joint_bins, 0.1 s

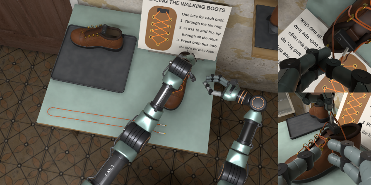R joints 64 6 45 74 -85 29, 744 -85 939, 27 92 -27, 94 -31 -11, 9, tips 0 -13 145, 12 13 147, -12 12 146. L joints 83 -18 36 -7 -82 -32, 800 29 979, 61 -10 -78, -51 71 -49, 0, tips 0 -3 142, 12 1 146, -12 2 145. Torso joints 490. Base. Camera 147 57 2144, 35 11 -93, 31 -95 1

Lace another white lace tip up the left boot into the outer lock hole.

126 129 126 139 122 143 17 128 128 128 128 128 128 128 128 128 134 128 121 131 129 129 0 128 128 128 128 128 128 128 128 128 128 128 128 128
